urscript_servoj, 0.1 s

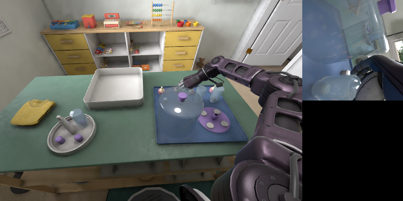R joints 86 72 -101 67 139 -66 -122, 499 -402 99, 42 2 -91, -5 100 0, 57, tips 12 4 104, 18 74 105, 3 74 106, -11 74 102, -23 74 92. Torso joints 592. Base. Head -24 47. Camera 124 -35 549, 62 -27 -73, -40 -92 0
servoj([1.5090, 1.2614, -1.7607, 1.1766, 2.4335, -1.1457, -2.1285])
rq_move(74)
set_thumb([0.012, 0.004, 0.104])
set_index([0.018, 0.074, 0.105])
set_middle([0.003, 0.074, 0.106])
set_ring([-0.011, 0.074, 0.102])
set_little([-0.023, 0.074, 0.092])
set_torso([0.592])
set_base([0.000, 0.000, 0.0000])
set_head([-0.4126, 0.8221])

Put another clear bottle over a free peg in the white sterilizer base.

rq_move(132)
set_thumb([0.012, 0.013, 0.104])
set_index([0.018, 0.066, 0.105])
set_middle([0.003, 0.068, 0.106])
set_ring([-0.011, 0.065, 0.102])
set_little([-0.023, 0.067, 0.092])
set_base([0.000, 0.000, 0.0001])
